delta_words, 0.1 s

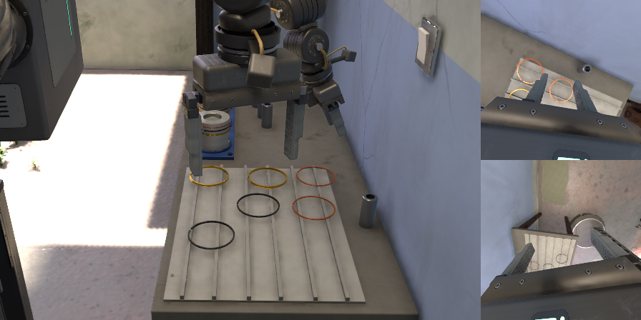R 11 291 552, 0 100 0, -93 0 -36, 110. L 225 491 1087, 41 91 8, 20 0 -98, 50. Base. Camera 700, 1 47 88, 100 -2 0

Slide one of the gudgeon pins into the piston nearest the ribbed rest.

R left 1 away 1 tipaway 0 L left 1 up 1 away 1 tipaway 0 B500500460
